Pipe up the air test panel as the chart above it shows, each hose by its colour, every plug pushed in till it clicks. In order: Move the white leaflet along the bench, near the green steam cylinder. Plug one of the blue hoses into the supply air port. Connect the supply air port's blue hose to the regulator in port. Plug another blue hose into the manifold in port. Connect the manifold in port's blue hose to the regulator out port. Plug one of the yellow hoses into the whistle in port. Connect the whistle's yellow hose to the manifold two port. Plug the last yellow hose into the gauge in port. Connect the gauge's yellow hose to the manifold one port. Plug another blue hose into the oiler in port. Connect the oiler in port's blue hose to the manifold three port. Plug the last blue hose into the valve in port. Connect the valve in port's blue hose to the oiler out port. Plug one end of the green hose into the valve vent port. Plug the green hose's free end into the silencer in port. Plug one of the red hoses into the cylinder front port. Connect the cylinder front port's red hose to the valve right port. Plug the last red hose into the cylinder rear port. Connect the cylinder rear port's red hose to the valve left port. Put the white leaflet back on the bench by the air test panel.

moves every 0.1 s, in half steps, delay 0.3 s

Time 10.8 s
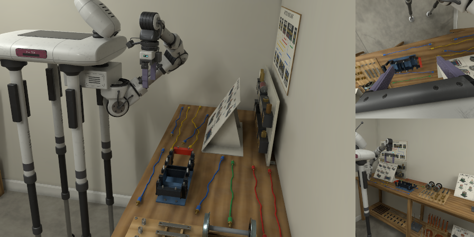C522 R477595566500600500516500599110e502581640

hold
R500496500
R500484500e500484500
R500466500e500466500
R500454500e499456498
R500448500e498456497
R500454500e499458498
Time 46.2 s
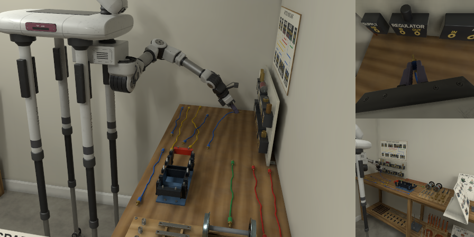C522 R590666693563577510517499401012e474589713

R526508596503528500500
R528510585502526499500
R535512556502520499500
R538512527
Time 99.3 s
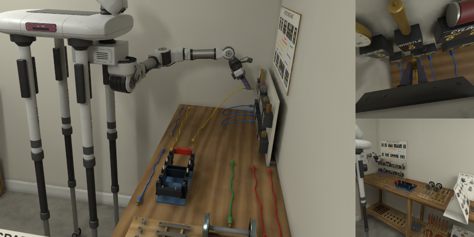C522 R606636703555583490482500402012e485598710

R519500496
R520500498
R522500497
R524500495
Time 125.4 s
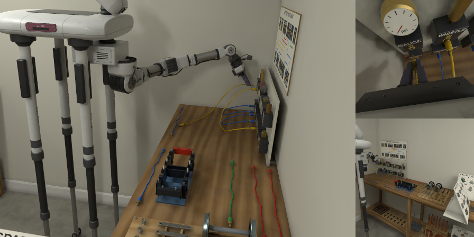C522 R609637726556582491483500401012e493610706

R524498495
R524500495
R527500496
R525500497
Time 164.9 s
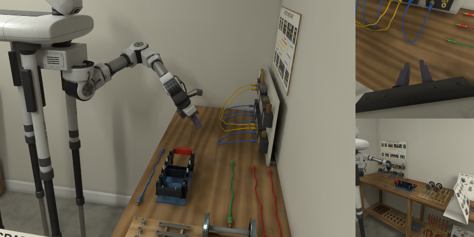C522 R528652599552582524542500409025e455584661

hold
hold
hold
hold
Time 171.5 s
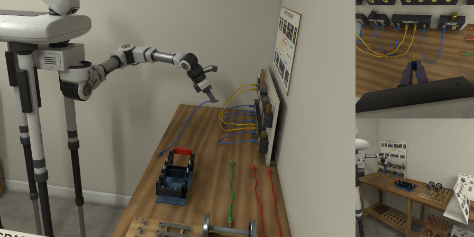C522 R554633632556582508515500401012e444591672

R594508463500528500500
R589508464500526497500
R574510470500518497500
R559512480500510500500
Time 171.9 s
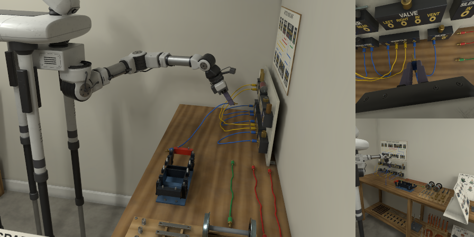C522 R575634625557582496493500400012e459597661

R541510488
R526508492
R513504494
R505502497
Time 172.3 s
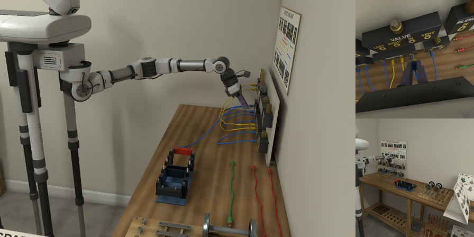C522 R588636621556582490483500401012e469600649

hold
hold
hold
hold
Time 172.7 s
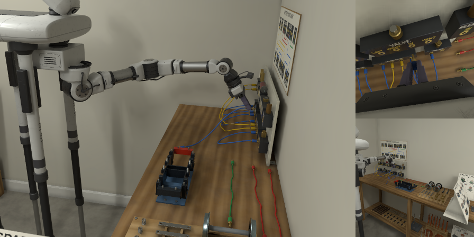C522 R590636621556582490483500401012e471601647

hold
hold
hold
hold
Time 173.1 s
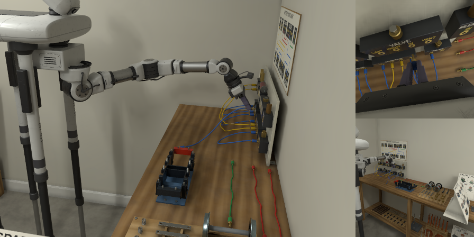C522 R590636621556582490483500401012e471601647

hold
hold
hold
hold
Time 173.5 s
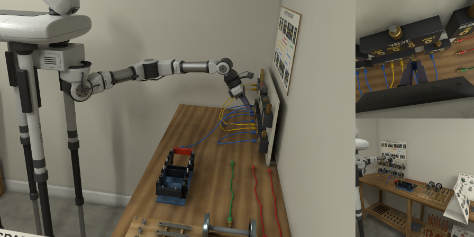C522 R590636620556582490483500401012e471601647

hold
hold
R510500498502500499500
R518502495
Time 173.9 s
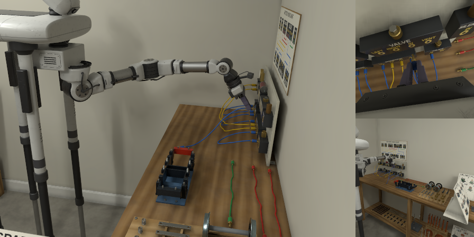C522 R590636620556582490483500401012e471601647

R521502492500502497500
R524502495
R522500497
R519500496
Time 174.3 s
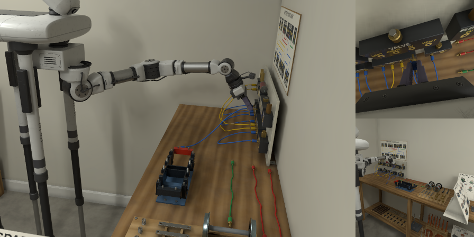C522 R593637620557582490483500401012e473601644

R519498496
R522498497
R527498496
R524500495
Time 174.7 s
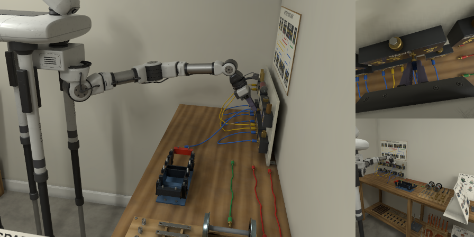C522 R597637619557582490482500402012e476602638

R522500497
hold
R510500498
R506500498
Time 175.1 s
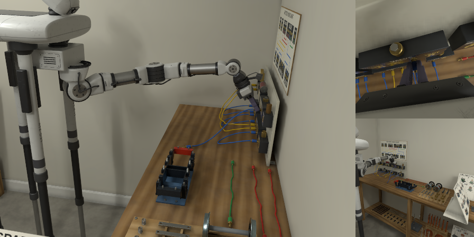C522 R600637619556583490483500402012e479602632

R502500499
R497500500
hold
hold
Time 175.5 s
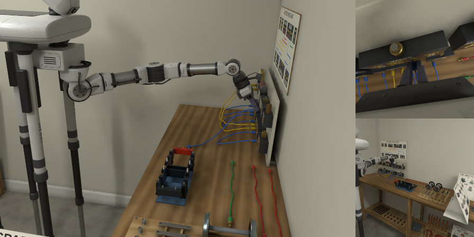C522 R599637619557582490483500401012e478602635

hold
hold
hold
hold
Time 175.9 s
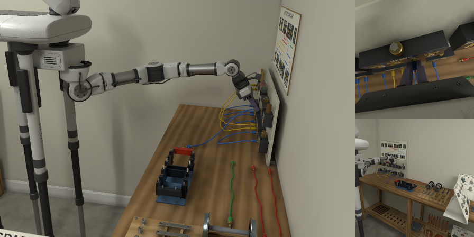C522 R599637619558581490483501401012e477602636

hold
hold
hold
hold
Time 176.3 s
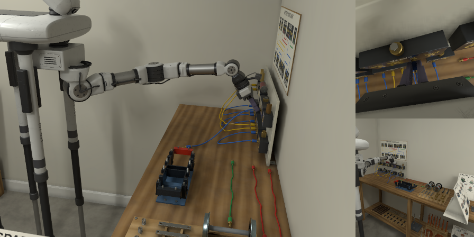C522 R599637619558581490483501401012e477602636

R497500500501502502513
hold
hold
R497500500498500501500
hold
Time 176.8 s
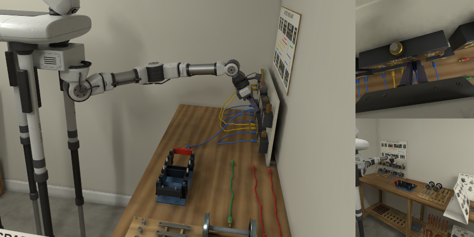C522 R599637619557581490482501402012e477602635

hold
R498496501
R491486501
R482472503
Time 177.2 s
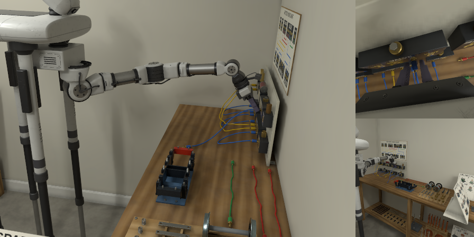C522 R599637618557581490482500402025e477602636

R475460506501502502500
R468454503501506504500
R460462499504518512500
R457474494505530521500
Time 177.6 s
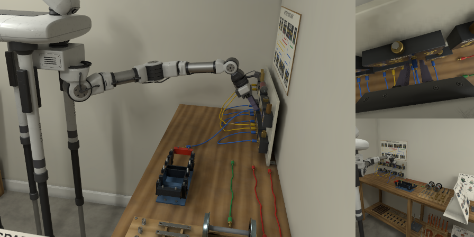C522 R597633619557582490482500402025e475599639

R455482495508538526500
R453488492512542528500
R450492491514544527500
R449496494515544524500
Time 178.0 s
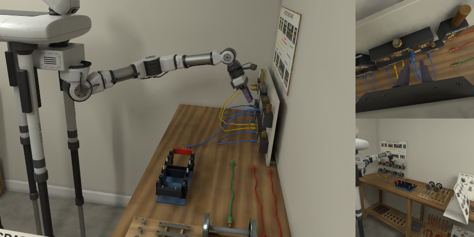C522 R588625619546587484467501406025e475594638

R448502495516544523500
R448504495515546518500
R449510494511550512500
R449516494506552508500
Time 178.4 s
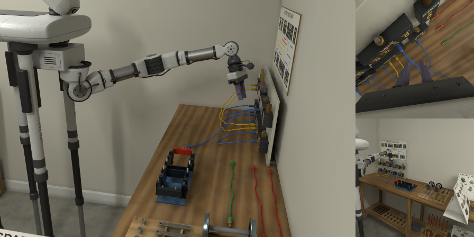C522 R576624617521596483434501425025e477591632

R448520492502552503500
R451524493501552502500
R454528493498552501500
R455532492498552501500
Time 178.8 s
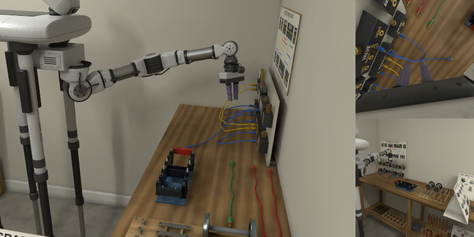C522 R566626616510598483413500451025e473592640

R457536494498552501500
R459536494498552501500
R461538493497552502500
R461540493497552502500
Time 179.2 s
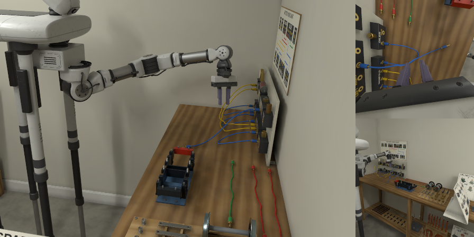C522 R556632614503598481401501488025e469597648

R463540497497552502500
R465540495495552503500
R467540494490550507500
R467540494485548510500
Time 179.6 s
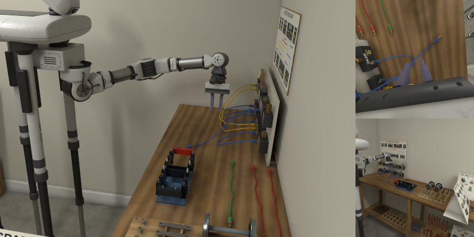C522 R547642613494598479405501532025e467603653

R467538494483548514500e505520494
R468536493481546518500e511502485
R469534495479544522500e517494476
R469534497481542525500e525496466
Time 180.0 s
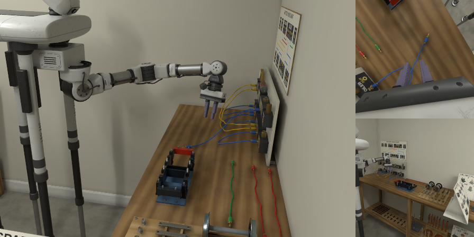C522 R540649612481595475420500560025e467609654

R470534499482542527500e528498456
R473532500484538526500e530500452
R480538499489530520500e526510457
R486544500495520513500e519512467
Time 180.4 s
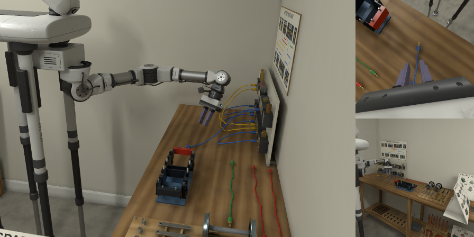C522 R533657611457586472444500583025e472608647

R494540502497510507500e514508478
R498530501
R500518500
hold
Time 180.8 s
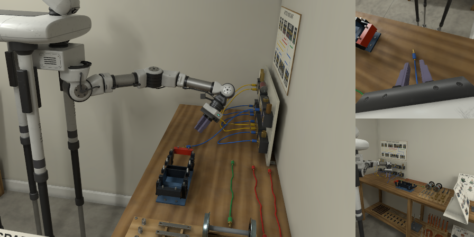C522 R529665611441577475462500592025e476610639

hold
R497502500
R484516492
R470532482501502502500
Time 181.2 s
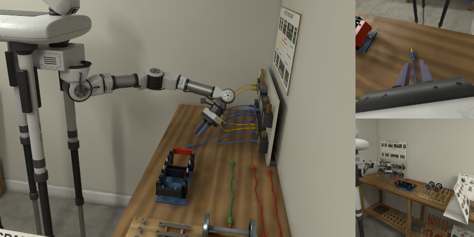C522 R529669611441577475462500593025e476611639

R457546474
R454550473
R467544481
R483536490
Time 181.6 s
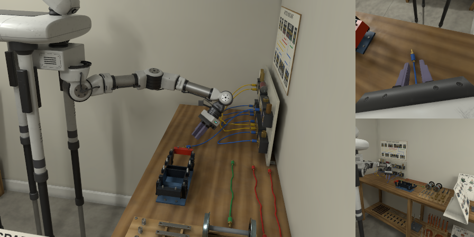C522 R525673608440577477463499593025e474613644

R493526497
R497516500
R497516500500500500474
hold
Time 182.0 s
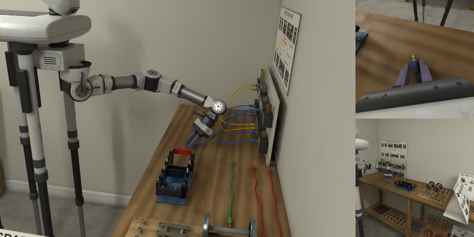C522 R519682605440577477463499593025e472616647

hold
hold
hold
R497516502
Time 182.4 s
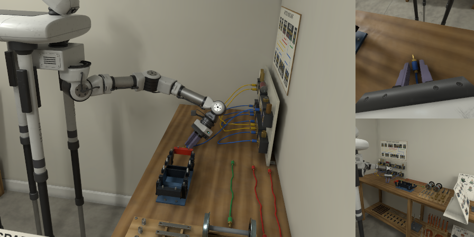C522 R519682605441577475463501593020e472616647

hold
hold
R497502502
R497486502
R502464499503496498500
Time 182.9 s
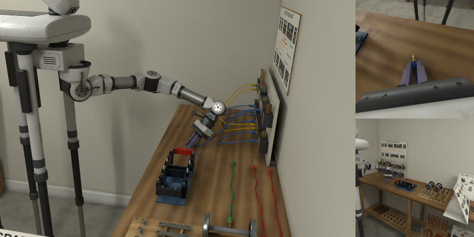C522 R519682604440576475463501593012e472616647

R509450496504490492500
R521462495508476484500e482460523
R531482493511464478500e480462527
R536488492513458474500e476462529
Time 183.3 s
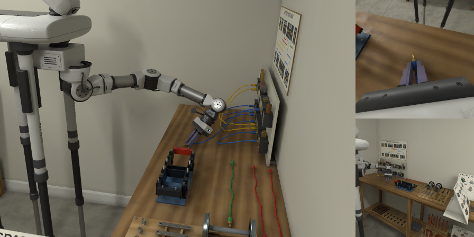C522 R520676604443579476460499592012e471612649

R536490492516456474500
R537490493520456476500
R539490492519454479500
R540490494518454485500
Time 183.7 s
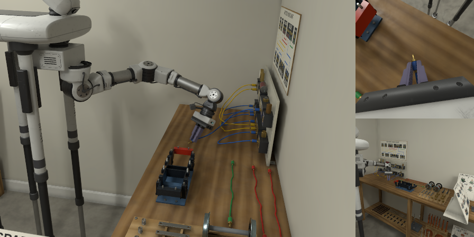C522 R527672603466590471435499576012e466603655

R538490495516452488500
R537490491511450492500
R537488491507448495500
R539490490503448498500
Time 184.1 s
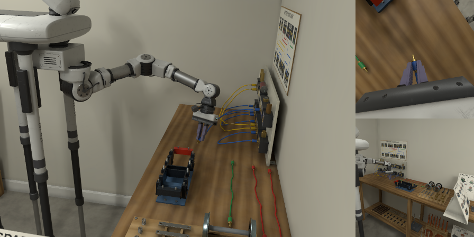C522 R536670601488597477410499544012e465596654

R540492491502448499500e509482481
R539494490499448498500
R539492490499448498500
R540494491499448498500
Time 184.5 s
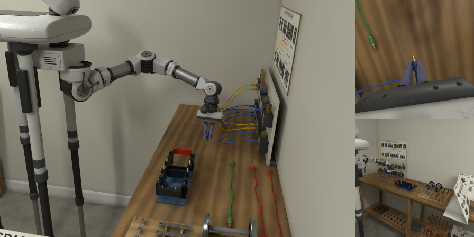C522 R543668599497597477401499511012e466592651

R540494491500448500500
R539496490500448500500
R540498491500448497500
R539498492498448497500
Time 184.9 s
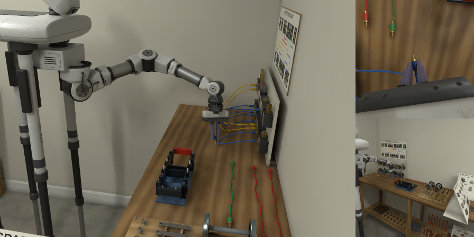C522 R552667597506597477404499472012e469590647

R540498491497448495500
R539500490491450491500
R539500490487452485500
R537500491483454480500
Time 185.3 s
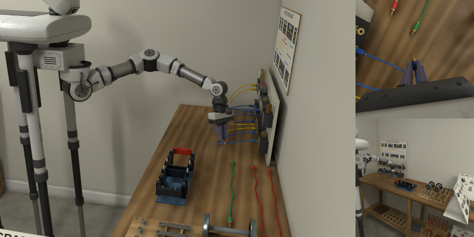C522 R561666595516597480422500437012e471588641

R539500492483456475500e492494510
R539500492486456473500e494502512
R539502492488456472500e497504507
R537502493489458471500e502502499
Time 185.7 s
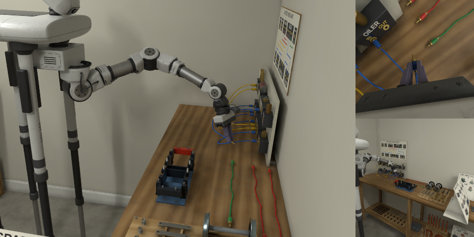C522 R570667593539590479452501412012e470587642

R537502493490462473500e508504490
R541504493493474480500
R541508493498488490500
R535508495
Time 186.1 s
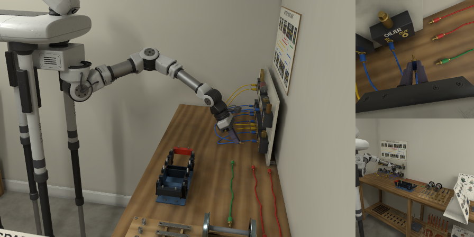C522 R578667592559580487477501403012e471588642

R524506495499498498500
R513502498
R507502500
hold
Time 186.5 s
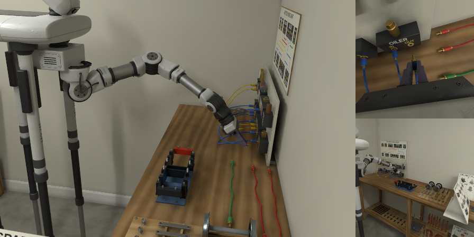C522 R585669590563577489483500401012e474592637

hold
hold
R509498499
R518500497
R524500495500498500500
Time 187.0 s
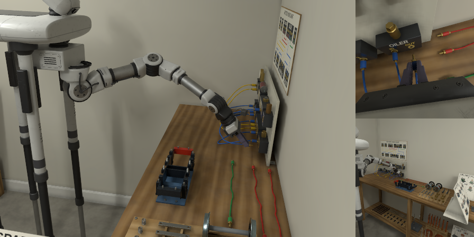C522 R586669590564576489483500401012e475593637

R525500497
R522500497
R520500498
R522498497
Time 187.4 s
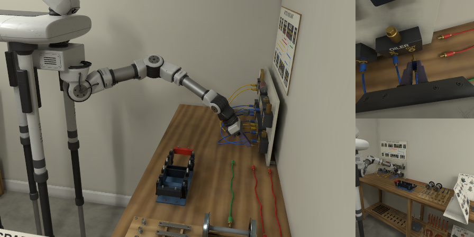C522 R590669590564577490484500401012e477596634

R524500495
R527500496
R527500496
R524502495
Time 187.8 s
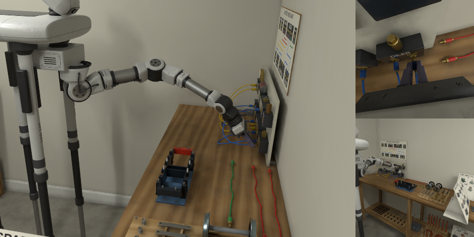C522 R594669589563577490484500401012e479599631

hold
R513500498
R509500499
R504500499
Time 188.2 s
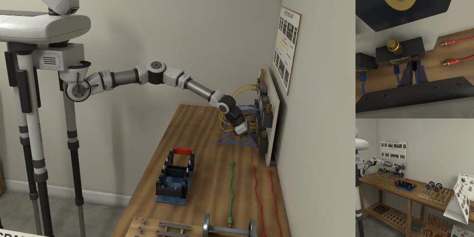C522 R595669589562578490484500401012e480600629

R502500499
R502500499
hold
hold
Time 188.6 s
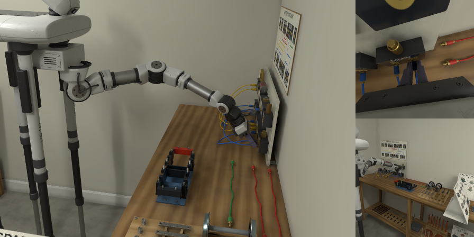C522 R595669589563577490484500401012e479600630

R502500499500500500513
hold
hold
hold
hold
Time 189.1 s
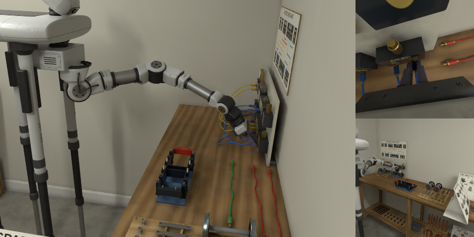C522 R595669589563577490484500401012e479600630

hold
R494494502
R487482502
R478468503
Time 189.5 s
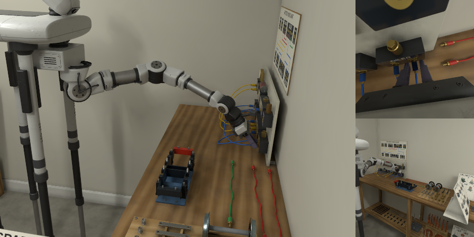C522 R595669589563577490484500401025e479600630

R471458504500498500500
R470458499500488500500
R472466488500474500500e493458490
R475476476500462503500e505476472
